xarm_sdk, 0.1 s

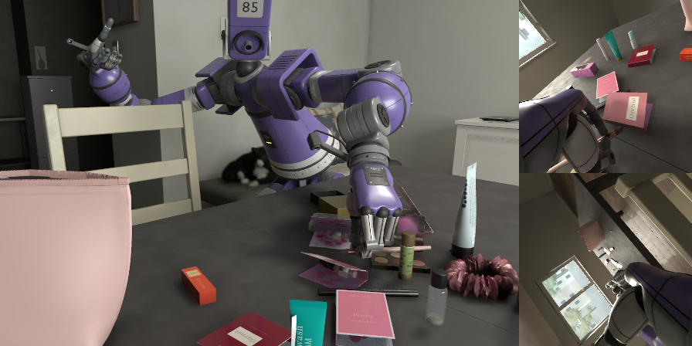R 531 -96 387, -12 79 60, 30 61 -74, 96, tips 15 -13 123, 21 106 124, 4 107 125, -12 107 122. L 486 711 15, 10 -1 -99, -59 -80 -6, 0, tips 18 -36 106, 19 -55 108, 6 -44 65, -10 -42 57. Camera 963 1039 268, -63 -74 -22, -76 65 0
right.set_servo_cartesian([531.5, -95.8, 387.2, -50.7, -18.1, -5.6])
right.set_gripper_position(850)
right.move_thumb(14.6, -12.5, 122.7)
right.move_index(21.2, 106.1, 124.1)
right.move_middle(3.8, 106.7, 125.0)
right.move_ring(-12.2, 107.2, 121.7)
left.set_servo_cartesian([486.4, 710.5, 15.5, -176.8, -4.8, -36.7])
left.set_gripper_position(0)
left.move_thumb(17.7, -35.8, 106.1)
left.move_index(19.1, -54.6, 107.9)
left.move_middle(6.4, -44.4, 64.6)
left.move_ring(-10.0, -42.2, 57.2)

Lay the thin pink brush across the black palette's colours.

right.set_servo_cartesian([531.5, -95.8, 387.3, -50.7, -18.1, -5.6])
right.move_index(21.1, 105.3, 123.6)
right.move_middle(3.9, 106.1, 124.7)
right.move_ring(-12.1, 106.3, 121.7)
left.set_servo_cartesian([486.3, 710.5, 8.5, -177.0, -5.0, -36.6])
left.set_gripper_position(2)
left.move_thumb(17.6, -38.9, 104.7)
left.move_index(19.2, -52.1, 106.1)
left.move_ring(-10.0, -42.2, 57.1)
